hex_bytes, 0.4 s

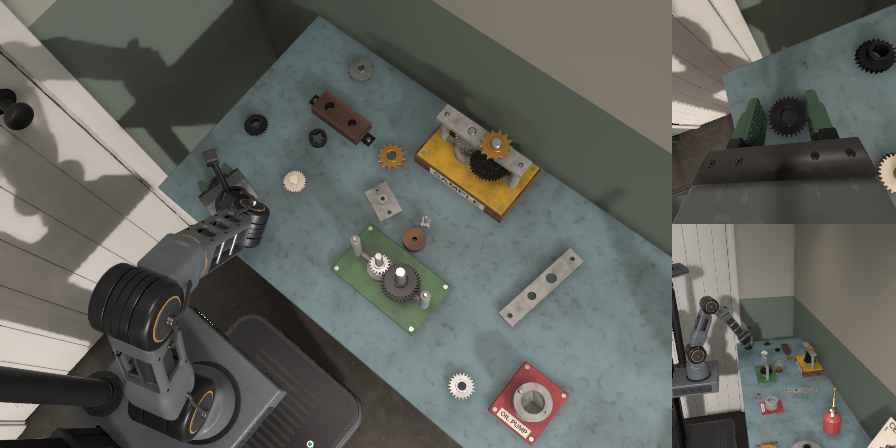R -360 1203 467, -48 58 66, 80 -2 60, 49. Base. Camera 1251, -9 95 29, 100 10 0

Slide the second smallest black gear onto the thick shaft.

79D7F88968008008009EC800800800
